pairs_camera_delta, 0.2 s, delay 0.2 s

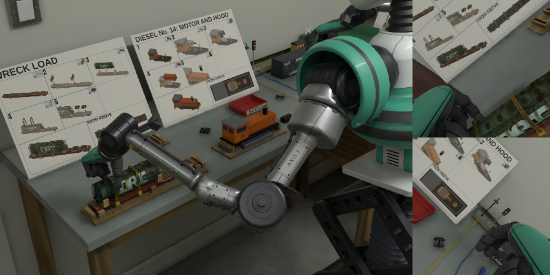R 374 -270 1711, -8 82 57, -79 -40 46, 60, tips 15 9 124, 24 84 126, 6 85 125, -10 40 66, -21 39 60. L -230 111 1262, 3 87 50, 64 37 -67, 24, tips 14 -19 124, 14 -72 125, 6 -45 63, -10 -43 56, -22 -42 51. Base. Camera 786, -2 -87 -50

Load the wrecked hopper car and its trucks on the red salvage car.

R: grip=-1 thumb thumb_x=+0 thumb_y=+0 thumb_z=+0 index index_x=+0 index_y=+0 index_z=+0 middle middle_x=+0 middle_y=+0 middle_z=+0 ring ring_x=+0 ring_y=+0 ring_z=+0 little little_x=+1 little_y=+0 little_z=-1 | L: position x=+0 y=+0 z=+0 grip=+2 thumb thumb_x=+0 thumb_y=+1 thumb_z=+0 index index_x=+0 index_y=-2 index_z=+0 middle middle_x=+0 middle_y=+0 middle_z=+0 ring ring_x=+0 ring_y=+0 ring_z=+0 little little_x=+0 little_y=+0 little_z=+0
